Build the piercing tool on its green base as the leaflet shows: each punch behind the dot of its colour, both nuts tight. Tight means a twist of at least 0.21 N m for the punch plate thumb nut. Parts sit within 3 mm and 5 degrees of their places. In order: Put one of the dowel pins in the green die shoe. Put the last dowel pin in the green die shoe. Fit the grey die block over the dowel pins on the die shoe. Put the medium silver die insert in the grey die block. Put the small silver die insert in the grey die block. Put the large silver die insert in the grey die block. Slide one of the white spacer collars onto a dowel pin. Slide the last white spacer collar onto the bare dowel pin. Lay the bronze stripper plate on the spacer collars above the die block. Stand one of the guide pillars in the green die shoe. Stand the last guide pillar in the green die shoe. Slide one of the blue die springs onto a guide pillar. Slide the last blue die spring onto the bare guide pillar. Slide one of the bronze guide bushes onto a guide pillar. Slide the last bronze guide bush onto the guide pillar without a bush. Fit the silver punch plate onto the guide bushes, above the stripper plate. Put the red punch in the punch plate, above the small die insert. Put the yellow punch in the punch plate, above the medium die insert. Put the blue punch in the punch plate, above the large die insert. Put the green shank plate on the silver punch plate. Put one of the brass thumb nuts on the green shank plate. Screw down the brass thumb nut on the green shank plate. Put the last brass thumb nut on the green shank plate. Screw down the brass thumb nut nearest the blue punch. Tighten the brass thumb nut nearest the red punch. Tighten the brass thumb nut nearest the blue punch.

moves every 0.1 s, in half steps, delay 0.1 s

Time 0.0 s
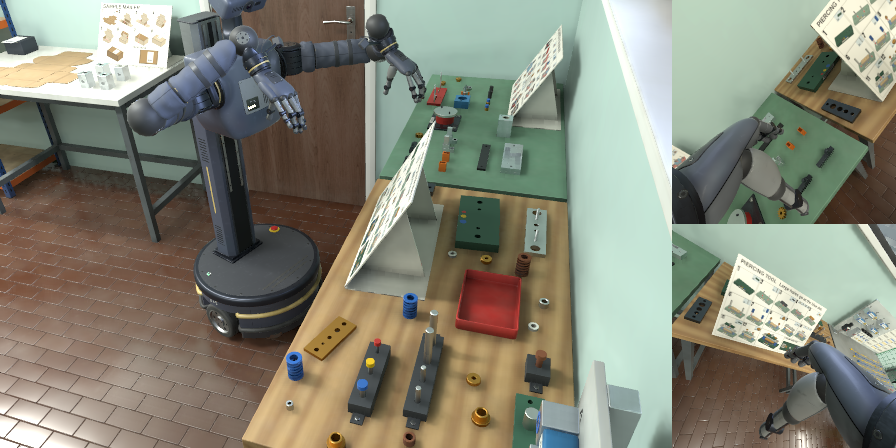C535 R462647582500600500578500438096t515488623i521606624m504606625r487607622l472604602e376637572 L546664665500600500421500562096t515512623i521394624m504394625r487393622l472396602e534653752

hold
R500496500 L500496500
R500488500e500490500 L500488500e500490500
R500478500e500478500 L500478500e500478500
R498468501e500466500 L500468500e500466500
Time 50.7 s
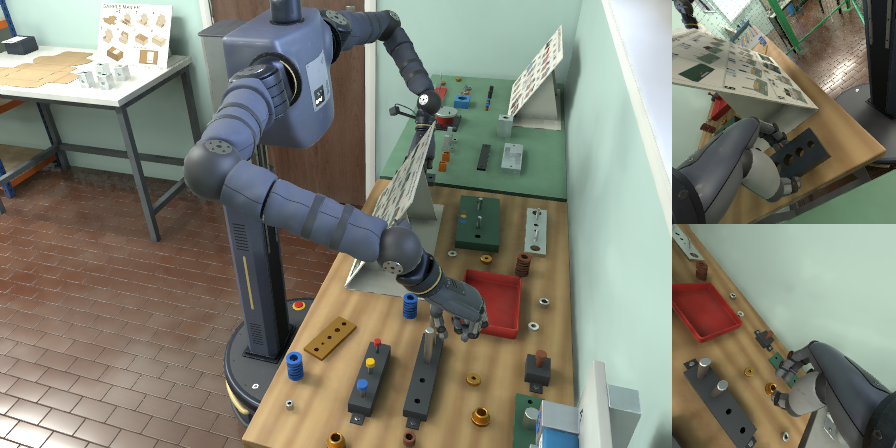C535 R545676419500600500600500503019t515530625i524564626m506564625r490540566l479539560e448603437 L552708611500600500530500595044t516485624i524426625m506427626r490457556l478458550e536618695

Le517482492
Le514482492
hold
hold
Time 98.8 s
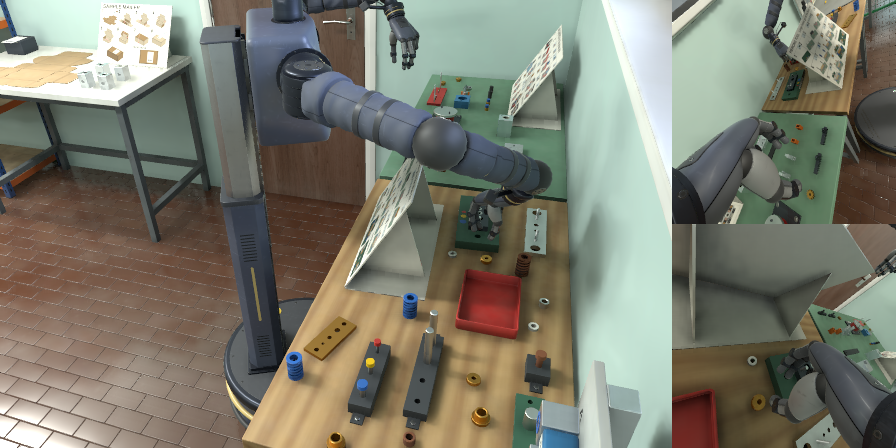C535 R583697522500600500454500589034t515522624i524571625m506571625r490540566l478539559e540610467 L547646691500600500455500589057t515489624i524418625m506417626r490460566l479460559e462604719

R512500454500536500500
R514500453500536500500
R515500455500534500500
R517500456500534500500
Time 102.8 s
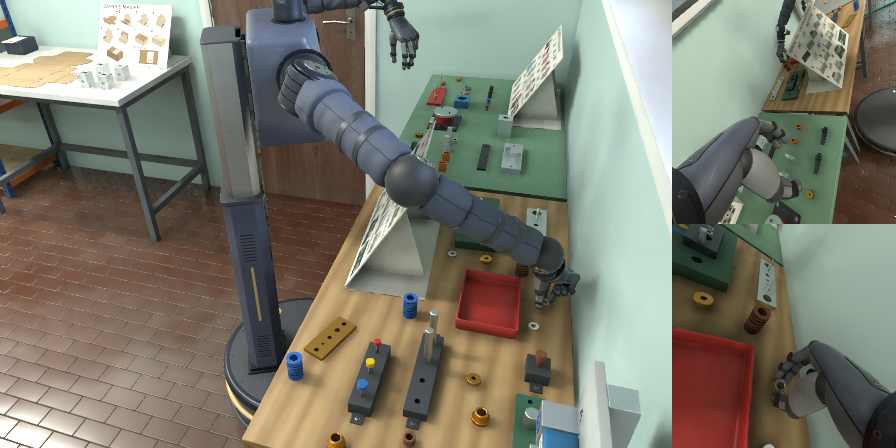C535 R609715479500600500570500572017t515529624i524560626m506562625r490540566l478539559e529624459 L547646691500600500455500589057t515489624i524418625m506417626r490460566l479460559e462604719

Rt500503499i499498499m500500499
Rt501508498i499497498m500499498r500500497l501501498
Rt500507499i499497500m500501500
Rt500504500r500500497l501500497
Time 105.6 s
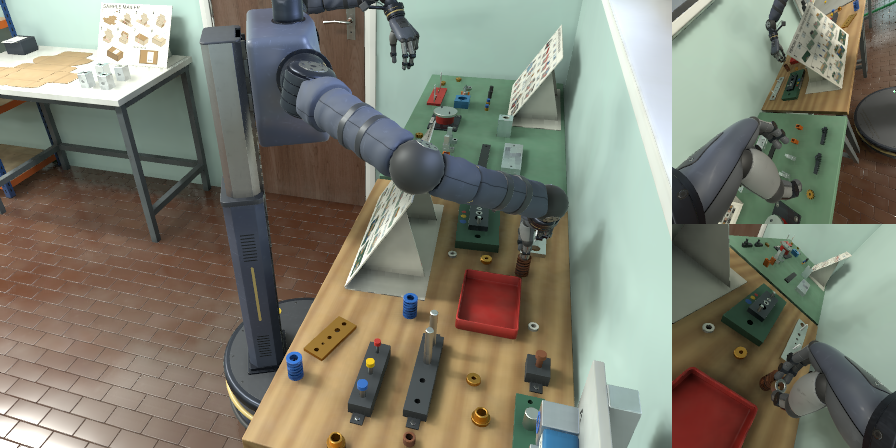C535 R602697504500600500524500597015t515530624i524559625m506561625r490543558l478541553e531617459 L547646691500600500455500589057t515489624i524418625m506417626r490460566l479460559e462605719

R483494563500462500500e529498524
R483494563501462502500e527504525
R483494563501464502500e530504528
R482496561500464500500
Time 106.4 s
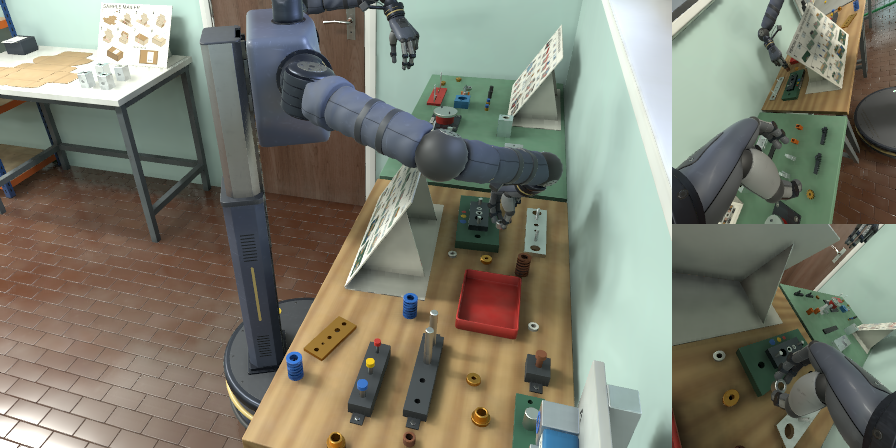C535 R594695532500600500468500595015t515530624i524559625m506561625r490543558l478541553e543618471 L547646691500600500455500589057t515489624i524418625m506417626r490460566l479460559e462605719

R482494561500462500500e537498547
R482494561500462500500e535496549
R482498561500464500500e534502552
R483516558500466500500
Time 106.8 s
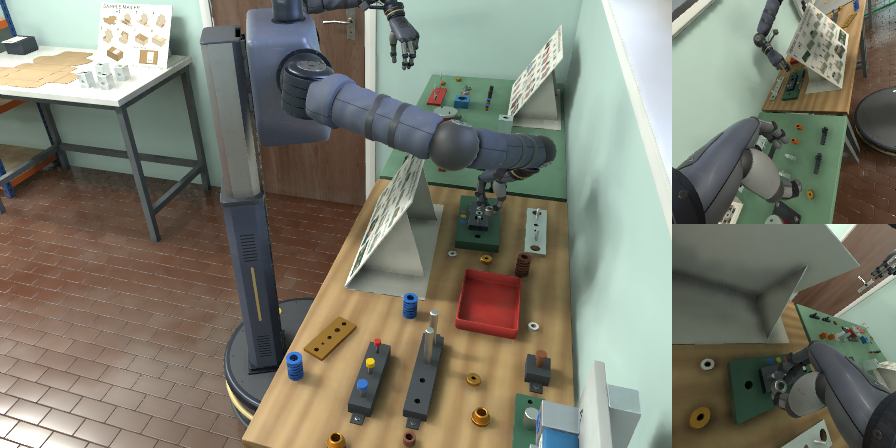C535 R591694546500600500442500582015t515530624i524559625m506561625r490543558l478541553e550618480 L548646691500600500455500589057t515489624i524418625m506417626r490460566l479460559e462604719

R487534551500470500500
R491540530501482502500
R496536512500494500500
R498524501
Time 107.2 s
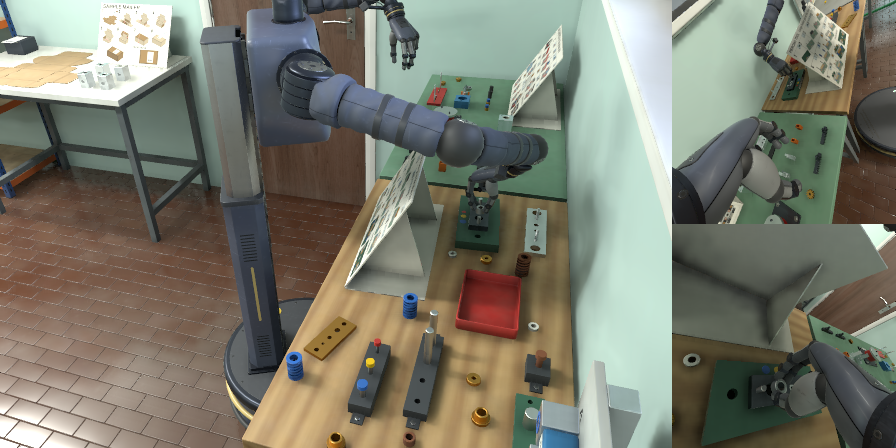C535 R588701555499600500428500570015t515530624i524559625m506561625r490543558l478541553e555622491 L548646691500600500455500589057t515489624i524418625m506417626r490460566l479460559e462605719

hold
R500500500
Rt500508498m500498500l501500499
hold
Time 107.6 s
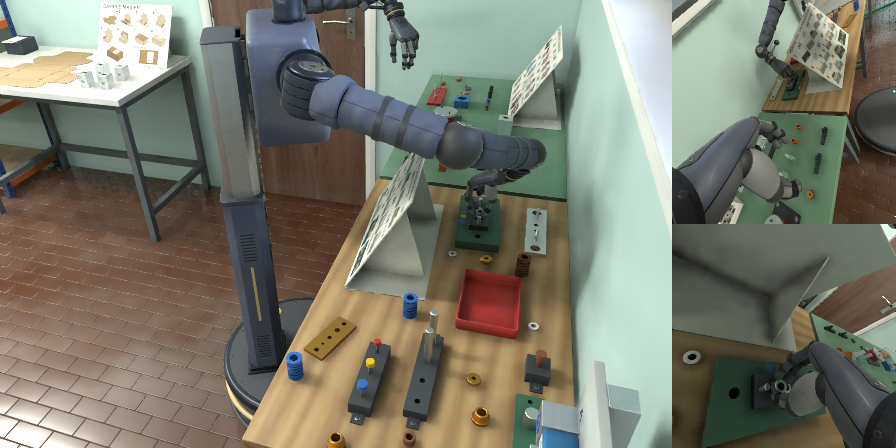C535 R588703555500600500428500570015t515530624i524559625m506561625r490543558l478541553e555624492 L547646691500600500455500589057t515489624i524418625m506417626r490460566l479460559e462605719

hold
hold
R500502500
R501506502
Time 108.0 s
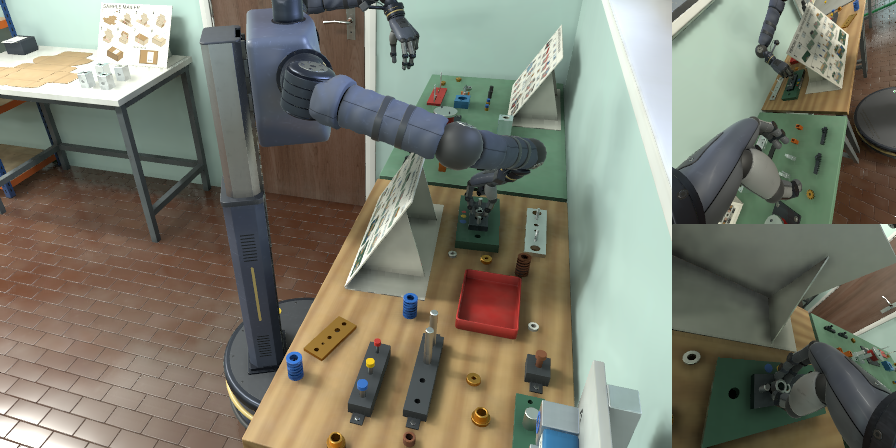C535 R588703555500600500428500570015t514530624i524559625m506561626r490542558l479541552e555624492 L547646691500600500455500589057t515489624i524418625m506417626r490460566l479460559e462605719

R501508502
R500508500
R500508500
R500506500
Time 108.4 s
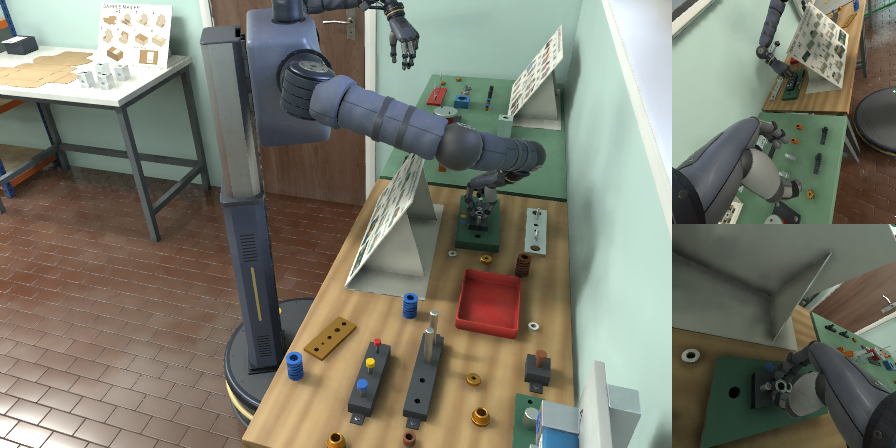C535 R588705555500600500428500570015t514530624i524559625m506561626r490542558l479541552e555625493 L547646691500600500455500589057t515489624i524418625m506417626r490460566l479460559e462605719

R500504500
hold
hold
Rt502507498m500497498
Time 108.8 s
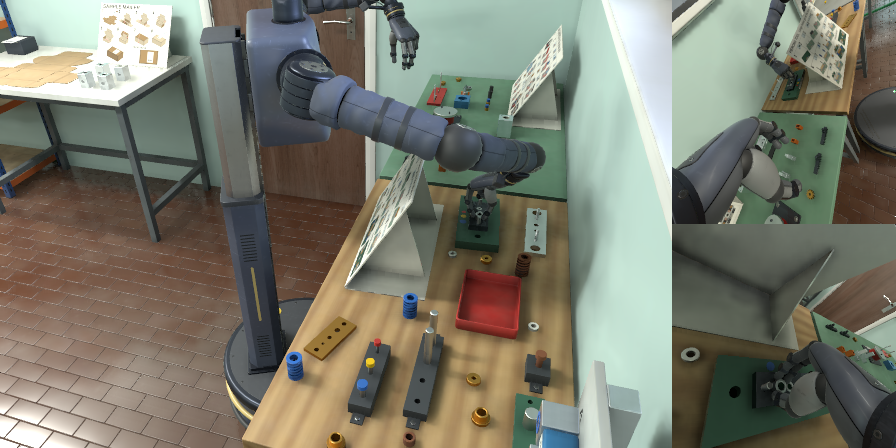C535 R588705555500600500428500570015t514530624i524559625m506561626r490542558l479541552e555625493 L547646691500600500455500589057t515489624i524418625m506417626r490460566l479460559e462605719

Rt502506499i500496499m500498499
Rt501502500i500499500m500499500
Rt499499500i500501500m500501501
Rt499498500i499502500m500503500
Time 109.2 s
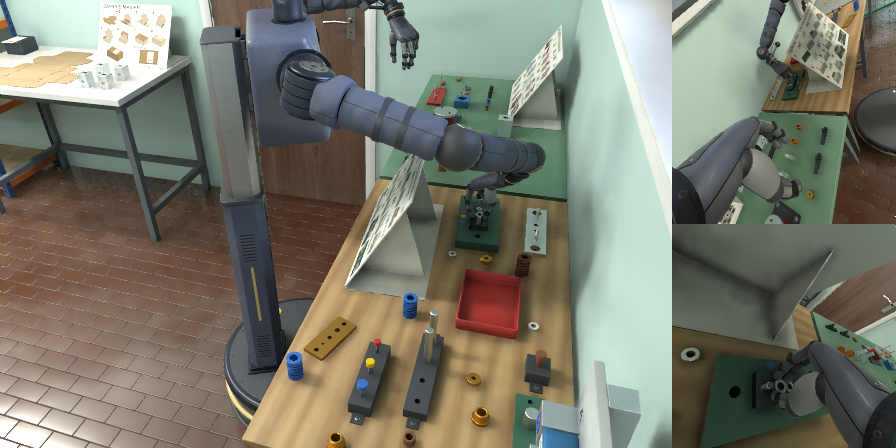C535 R588705555500600500428500570016t515529625i524559626m506561626r490542558l479541552e555625493 L547646691500600500455500589057t515489624i524418625m506417626r490460566l479460559e462605719

Rt499497500i500503500m500504500
Rt500496500i500504500m500505500
Rt500497500i500507500m500505500r500498503l500499503
Rt501499500i500506500r500498504
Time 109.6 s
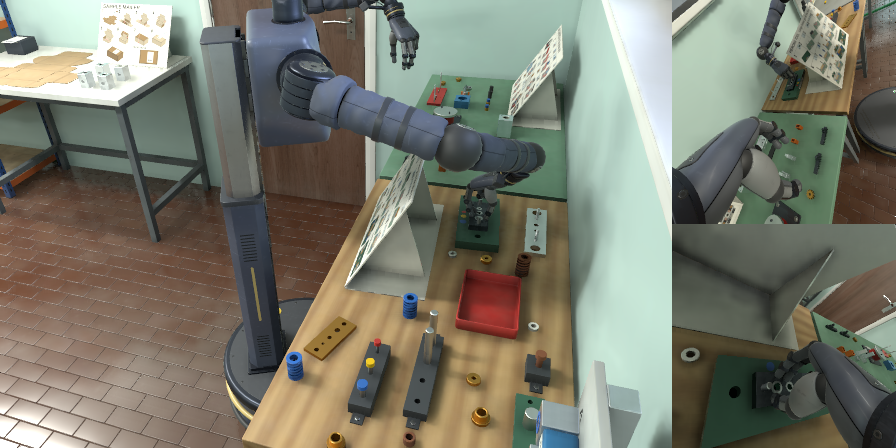C535 R588705555500600500428500570022t514526625i524562626m506565626r490542558l479541552e555625493 L547646691500600500455500589057t515489624i524418625m506417626r490460566l479460559e462605719

Rr500499503
Rr500500502l501498503
Rr500500502l501498503
hold
Rr500500502l500500502
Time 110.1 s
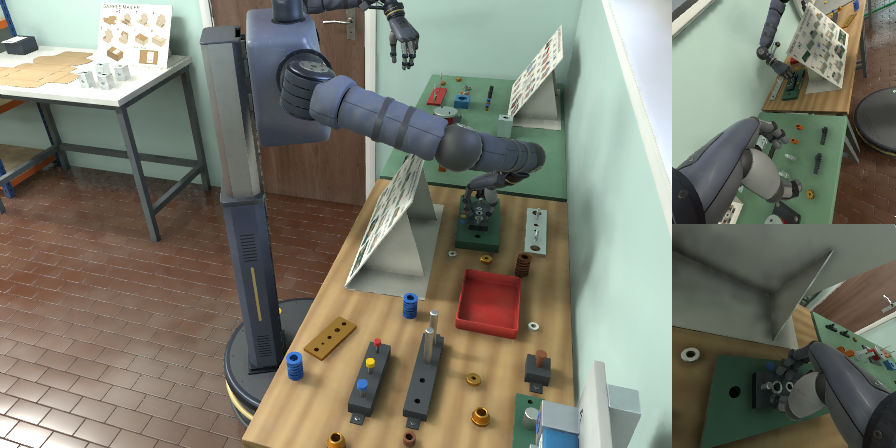C535 R588705555500600500428500570028t515525625i524568626m506568626r490541563l479538557e555625493 L547646691500600500455500589057t515489624i524418625m506417626r490460566l479460559e462605719

Rr500500502
hold
Rr500500502
Rt500496501i499506501m500496497
Rt499485502i497518502m499483486l500500501
Rt500472501i495527501m499475467
Rt500469497i495530497m500482462
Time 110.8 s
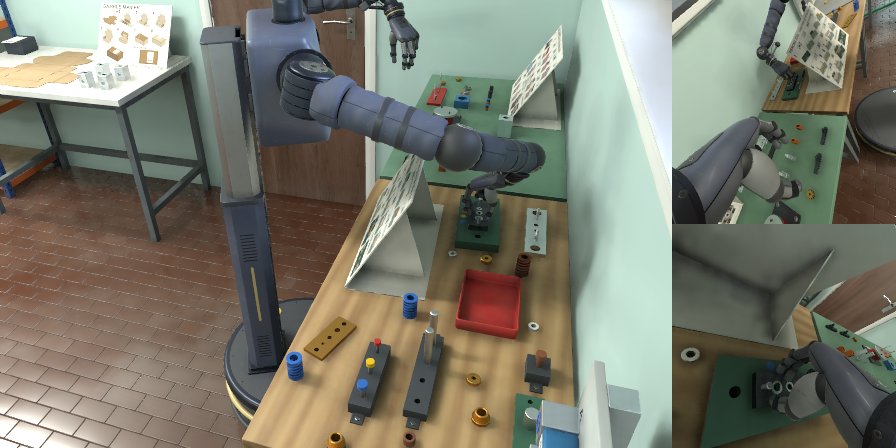C535 R588705555500600500428500570033t515520626i523575627m506562621r490541566l479538559e555625493 L547646691500600500455500589057t515489624i524418625m506417626r490460566l479460559e462605719

Rt501477496i494520496m501493466
Rm501499484l500501500
Rm500498493
Rm500500496
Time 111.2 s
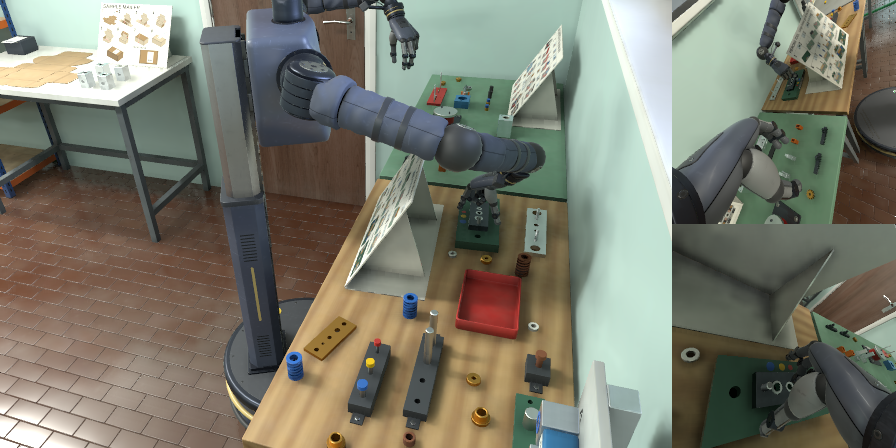C535 R588705555500600500428500570070t515489623i516605624m506544578r490541566l479539560e555625493 L547646691500600500455500589057t515489624i524418625m506417626r490460566l479460559e462605719

R499496498
R500480494
R501464485500504500500t500509501i500496501e498474480
R506462460500516500500t500516501i500489502e486474458
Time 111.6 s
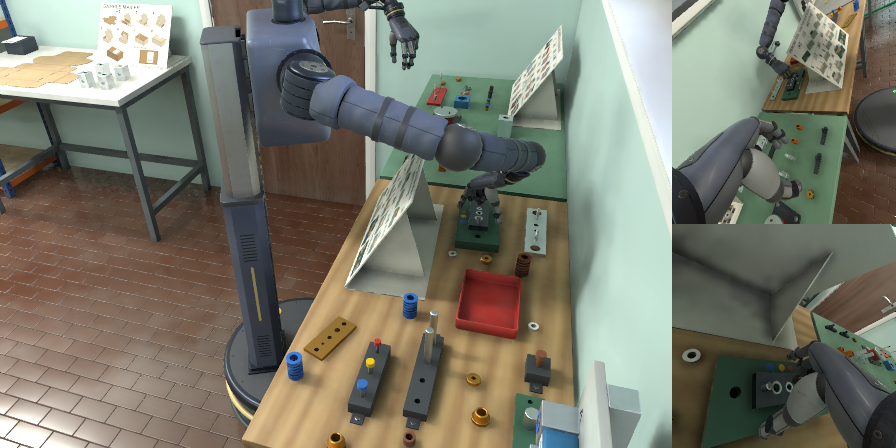C535 R588704554500600500428500570072t515488623i515606624m506544574r490541566l479539560e555624492 L548646691500600500455500589057t515489624i524418625m506417626r490460566l479460559e462605719

R507472432500528500500t500516498i500488501e471480436
R509484417501534502500t500513492i500487495e462484430
R509494413503534501500t501513483i500489490e460488435
R511500412500534500500i501487483
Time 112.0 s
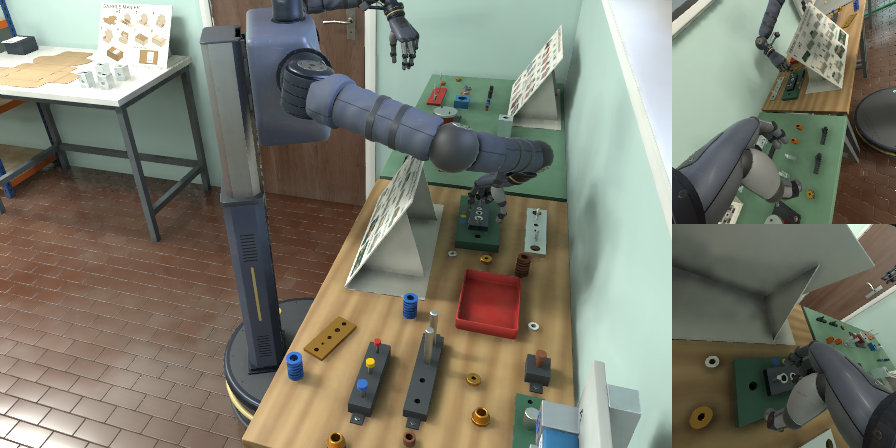C535 R590697542500600500442500582046t515506621i515591625m506544574r490541566l479539560e550619480 L547646691500600500455500589057t515489624i524418625m506417626r490460566l479460559e462604719

R512504414500536500500t501511490i501489487
R510508415500534500500t500509496i501490492
R511508412500534500500t500504499i500497498
R511508412500536500500t500503500i500495500e465492463
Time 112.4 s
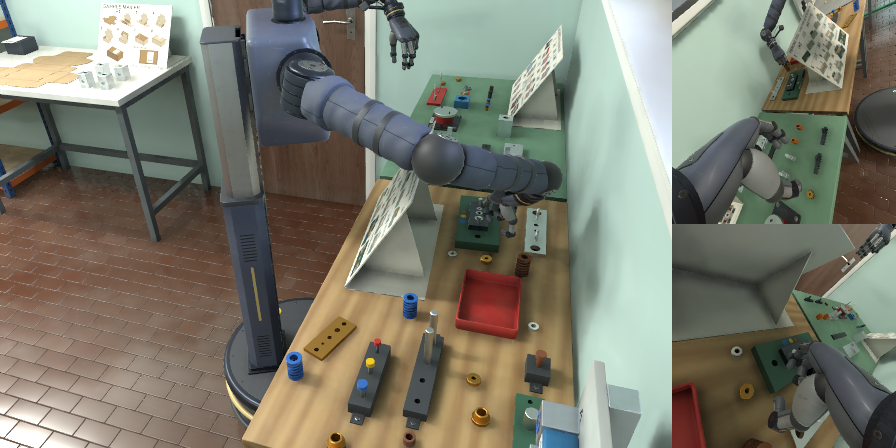C535 R592698523500600500466500594025t517520607i516575608m506544574r490541566l479539560e540619468 L547646691500600500455500589057t515489624i524418625m506417626r490460566l479460559e462604719

R511508412500536500500
R510506415500534500500
R510508415498534501500t499498500
R512508414498534501500t500501499i501497499m500500497r500500498l500500498
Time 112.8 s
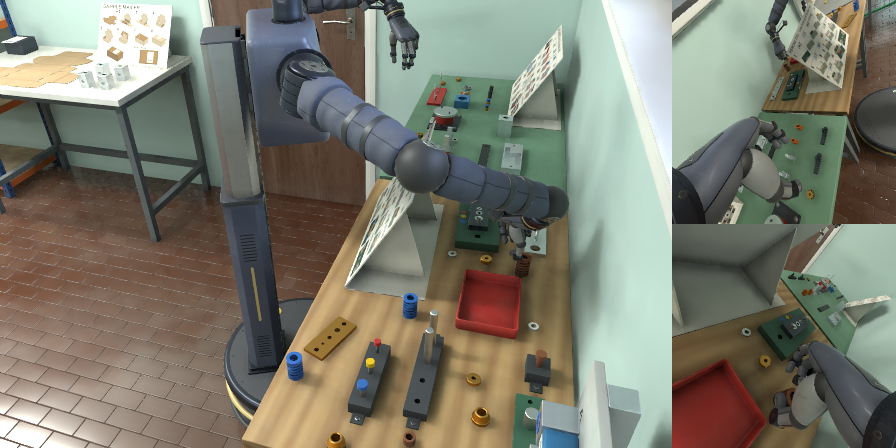C535 R594700503500600501492499600020t517522607i517571608m506544574r490541566l479539560e532618461 L547646691500600500455500589057t515489624i524418625m506417626r490460566l479460559e462604719

R512508414500534500500t500499500i500499500m501500500r499500500l501500500
R509510413500534500500t500501499i500498499m500500499r500500499l500500499e476498485
R509508413499536498500t500501500i499502500m500500502r500500501l500500501e480498485
R511508412499536498500i500502500e486498490
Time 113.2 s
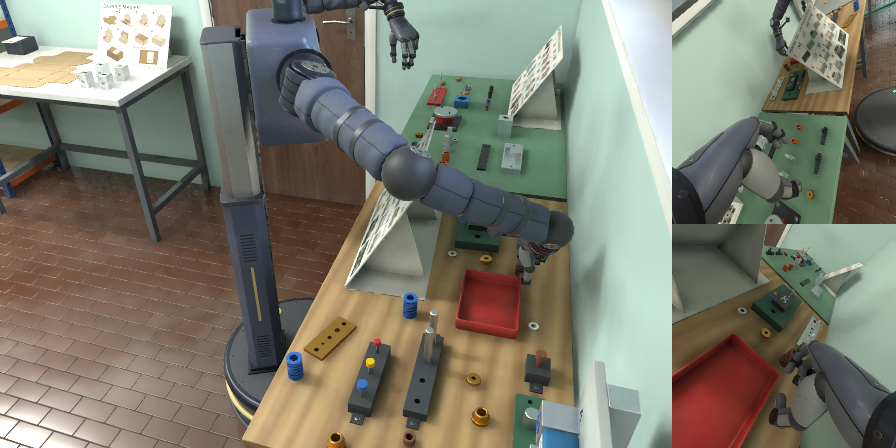C535 R597702484499600501519499598019t517522606i517569607m507544573r490540565l479539559e527618457 L547646691500600500455500589057t515489624i524418625m506417626r490460566l479460559e462604719

R510512417500534500500m500500501e492506496
R510528427498528501500e499522504
R507546443498522501500e504538511
R504548467500514500500e507540515
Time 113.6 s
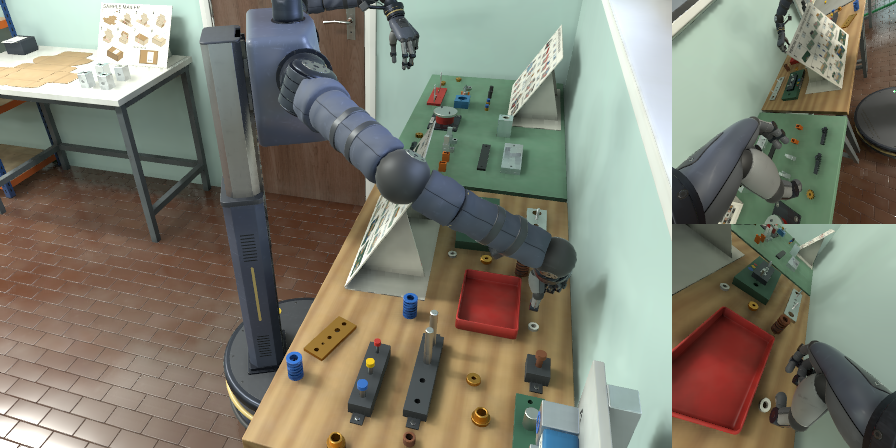C535 R599704468500600501541499591019t516523606i517571607m506544574r490541566l478539559e525620456 L547646691500600500455500589057t515489624i524418625m506417626r490460566l479460559e462604719

R503540489e505532515
R500522500e503518509
hold
R500500500
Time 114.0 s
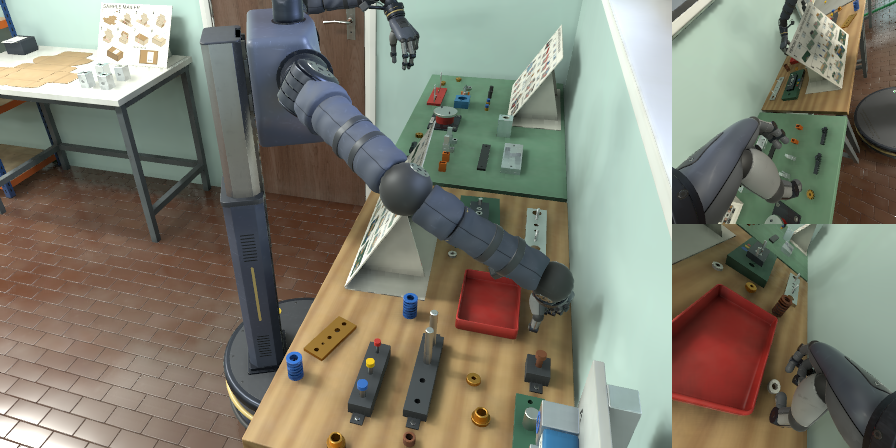C535 R600714462499600501548500588019t516524606i517571607m506544574r490541566l478539559e526627459 L548646691500600500455500589057t515489624i524418625m506417626r490460566l479460559e462604719

hold
hold
hold
R498514501
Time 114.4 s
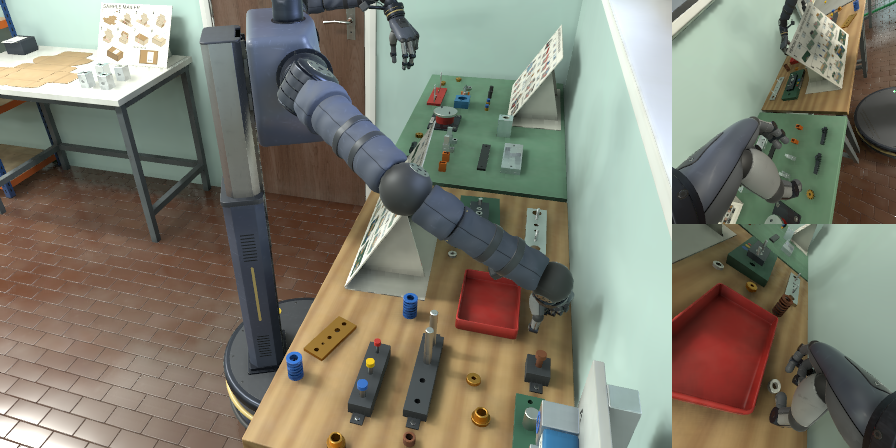C535 R600714462500600501548500588019t516524606i517571607m506544574r490541566l478539559e526628459 L547646691500600500455500589057t515489624i524418625m506417626r490460566l479460559e462604719

R498526501499500498500
R498528501e497524509
R498522501
R498516501
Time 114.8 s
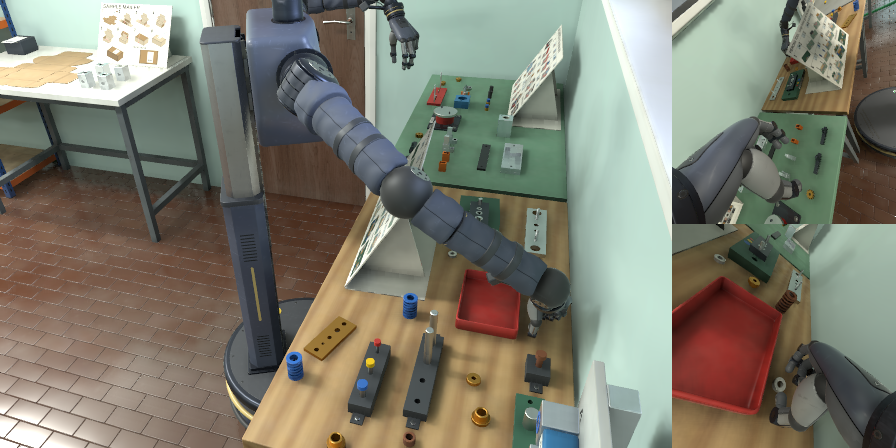C535 R599718462500600500548500588019t517524606i517571607m506544574r490541566l478539559e527631460 L547646691500600500455500589057t515489624i524418625m506417626r490460566l479460559e462604719

R500512500
R500508500
hold
hold
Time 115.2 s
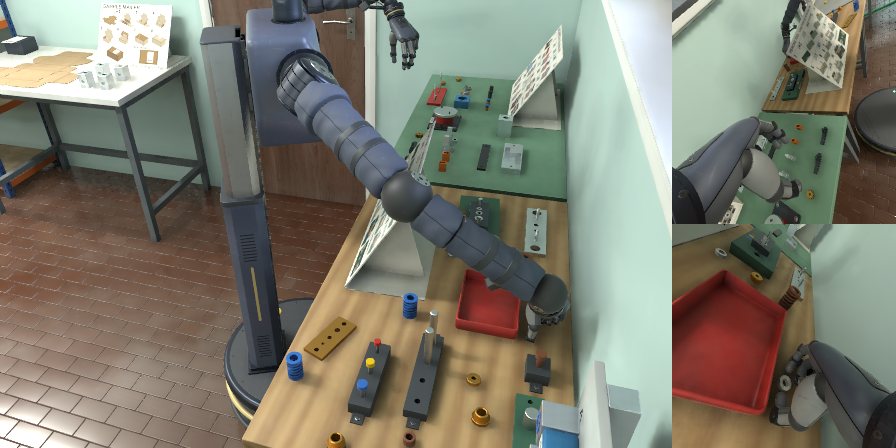C535 R599721462500600500548499588019t517524606i517570607m506544574r490541566l478539559e527633462 L547646691500600500455500589057t515489624i524418625m506417626r490460566l479460559e462604719

Rt501505501i500496501
hold
Rt501504500i501496500
Ri500495500
Ri500495500
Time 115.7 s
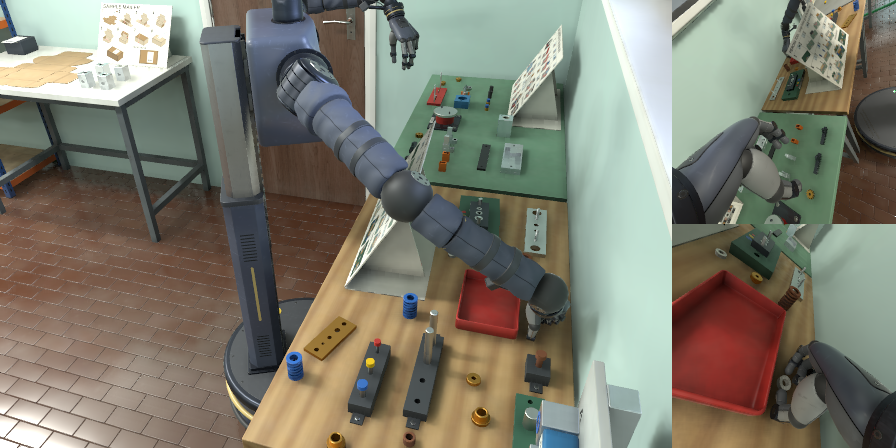C535 R599721462500600500548500588013t517528607i517567608m506544574r490541566l478539559e527633462 L547646691500600500455500589057t515489624i524418625m506417626r490460566l479460559e462604719

Rt500502500
Rt500503500i501495500
Rt500500499i500499500
Rt500502499i500497499m500500498r500500498l501500498
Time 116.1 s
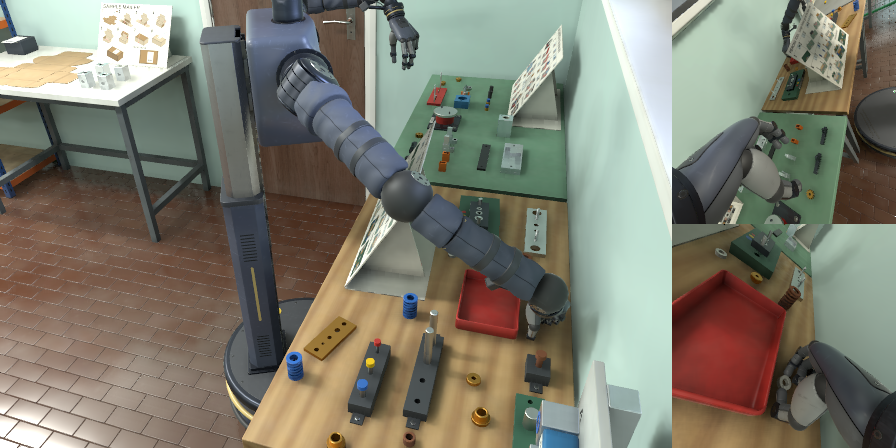C535 R599721462500600500548500588009t517529607i518563608m506544574r490541566l478539559e527633462 L547646691500600500455500589057t515489624i524418625m506417626r490460566l479460559e462604719

Rm500500497r500500497
Rt501504499i501496499m500500497l501500497
Rm500500497r500500497
Rm500500497r500500497l500500498
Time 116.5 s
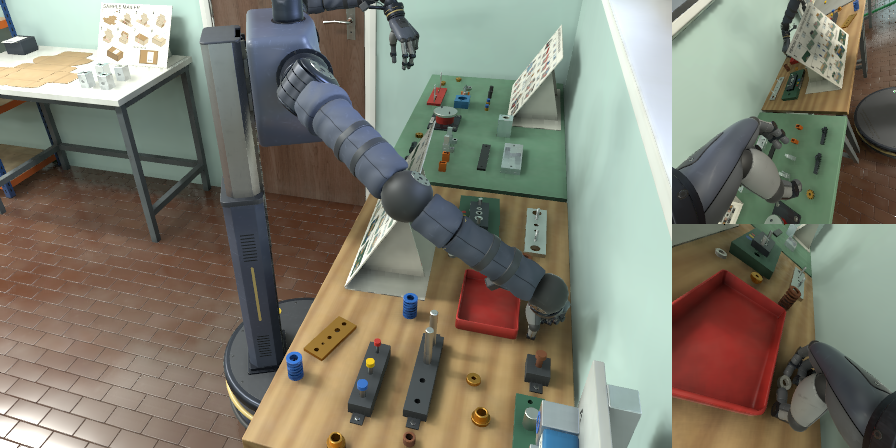C535 R599721462500600500548500588008t518530606i518562607m506544572r490540563l479539557e527633462 L547646691500600500455500589057t515489624i524418625m506417626r490460566l479460559e462604719

Rt500503499m500500497l500500498
Rm500500497r500500497l500500498
R500498500
R500494500m500500497r500501498l500501498
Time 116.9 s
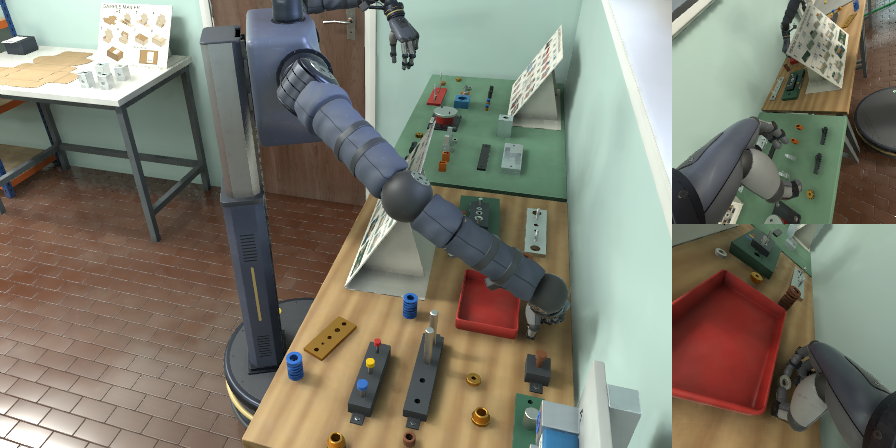C535 R599721462500600500548500588008t518530606i518563608m506544568r490540560l479539555e527633462 L547646691500600500455500589057t515489624i524418625m506417626r490460566l479460559e462604719

R500488500m500501498
R500484500t500501499i500497499r499502499
R500482500m500500501r499501501l500500501
R500482500m500499502
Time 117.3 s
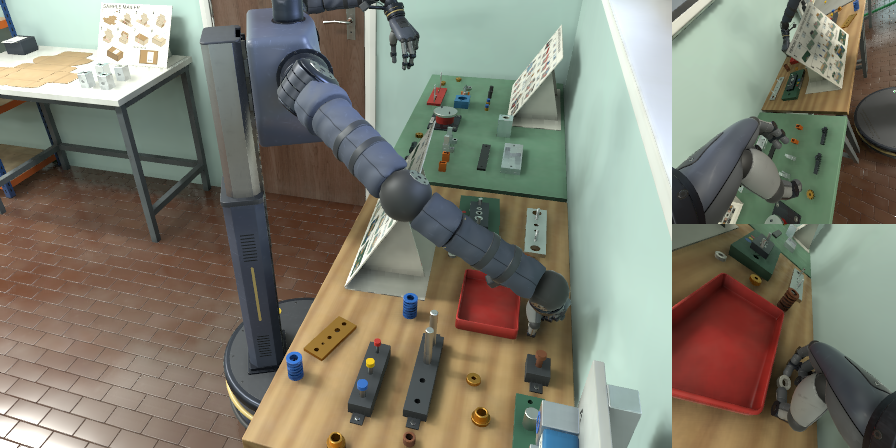C535 R599719462500600500548500588008t518530607i518563608m506544565r490541558l479540553e526632460 L548646691500600500455500589057t515489624i524418625m506417626r490460566l479460559e462604719

R500480500
R499476498
R500478500
hold
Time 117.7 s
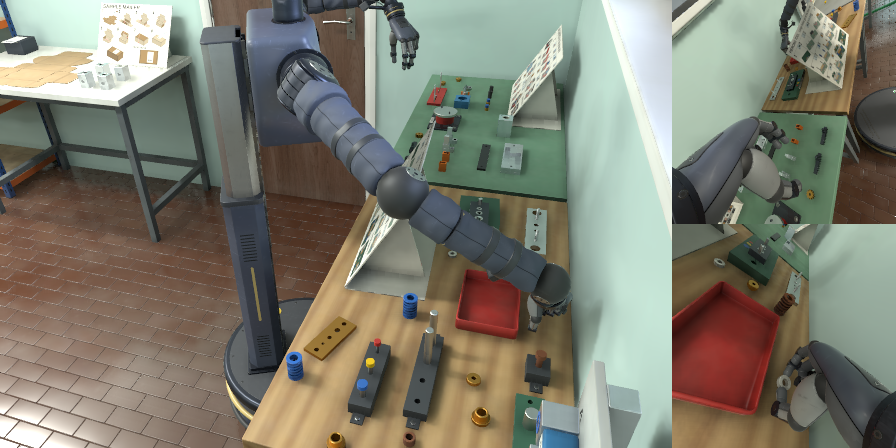C535 R599714462500600500548500588008t518530607i518563608m506544567r490542559l478540554e525629458 L548646691500600500455500589057t515489624i524418625m506417626r490460566l479460559e462604719

hold
R499500498
hold
hold
Re504490501
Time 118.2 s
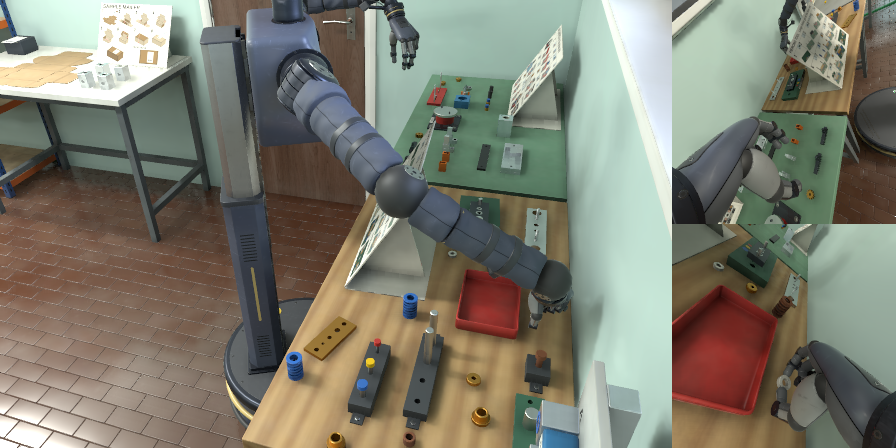C535 R599713462500600500548500588008t518530607i518563608m506544567r490542559l478540554e524628458 L548646691500600500455500589057t515489624i524418625m506417626r490460566l479460559e462604719

hold
Re509484501
Re511480503
hold
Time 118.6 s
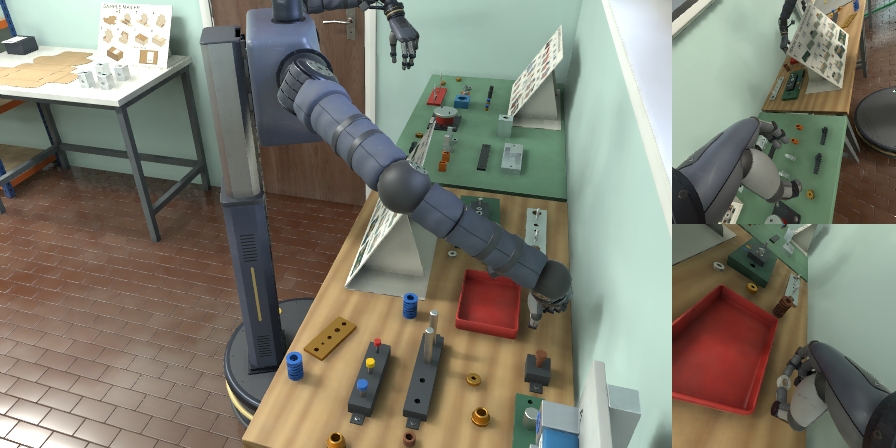C535 R599713462500600500548500588008t518530607i518563608m506544567r490542559l478540554e525626458 L547646691500600500455500589057t515489624i524418625m506417626r490460566l479460559e462604719

Re509486503
hold
hold
hold
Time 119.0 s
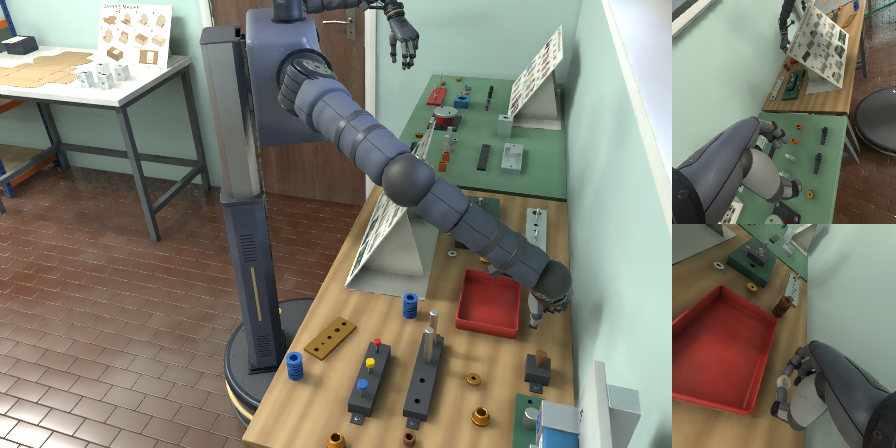C535 R599713462500600500548500588008t518530606i518563608m506544567r490542559l478540554e528623458 L547646691500600500455500589057t515489624i524418625m506417626r490460566l479460559e462604719

R500480506
R499462517500496500500e482480483
R496460546500484500500e480482485
R494468578500472500500e489488493
